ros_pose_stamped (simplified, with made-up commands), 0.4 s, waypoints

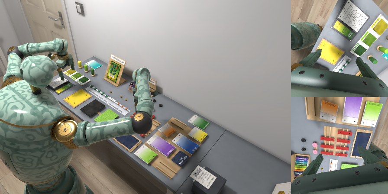R 530 -282 169, -1 -1 -100, -94 -34 1, 110. L 455 303 160, 1 1 -100, 94 34 1, 110. Base. Camera -183 -913 1096, 57 48 -67, 65 -76 0
right_pose: {position: {x: 0.5304, y: -0.2824, z: 0.1690}, orientation: {x: 0.818, y: -0.575, z: -0.001, w: 0.005}}
right_gripper: {position: 0.1100}
left_pose: {position: {x: 0.4554, y: 0.3025, z: 0.1604}, orientation: {x: 0.572, y: 0.820, z: 0.005, w: 0.001}}
left_gripper: {position: 0.1100}
base: {forward: 0.0000, left: 0.0000, turn_left: 0.000}

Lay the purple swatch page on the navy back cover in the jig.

right_pose: {position: {x: 0.5306, y: -0.2824, z: 0.1681}, orientation: {x: 0.818, y: -0.575, z: -0.001, w: 0.006}}
left_pose: {position: {x: 0.4557, y: 0.3024, z: 0.1596}, orientation: {x: 0.573, y: 0.820, z: 0.005, w: 0.000}}
base: {forward: 0.0043, left: 0.0043, turn_left: -0.019}
